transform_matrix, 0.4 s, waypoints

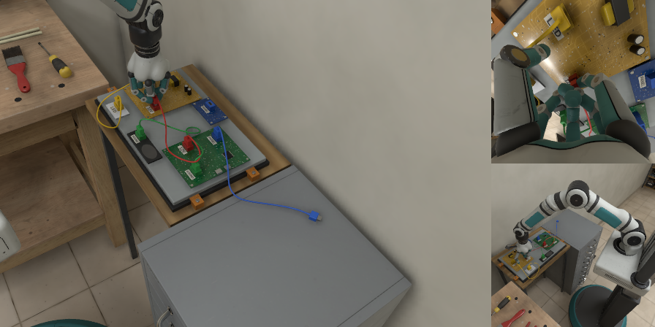R 637 229 64, 1 3 -100, -9 -100 -3, 52, tips 0 -66 147, 13 5 144, -8 -13 124, 13 -17 92, -9 4 142. Base. Camera 124 -575 853, 50 44 -74, 71 -70 6
matrix: 0.995 -0.095 0.010 0.637 -0.095 -0.995 0.030 0.229 0.007 -0.031 -1.000 0.064; gripper: 0.052; thumb: 0.000 -0.066 0.147; index: 0.013 0.005 0.144; middle: -0.008 -0.013 0.124; ring: 0.013 -0.017 0.092; little: -0.009 0.004 0.142
base: 0.000 0.000 0.000

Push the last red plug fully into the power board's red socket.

matrix: 0.995 -0.096 0.001 0.634 -0.096 -0.995 0.034 0.229 -0.002 -0.034 -0.999 0.049; gripper: 0.037; index: -0.004 0.001 0.136; middle: 0.000 0.003 0.140; ring: 0.013 -0.017 0.093; little: 0.004 0.001 0.135
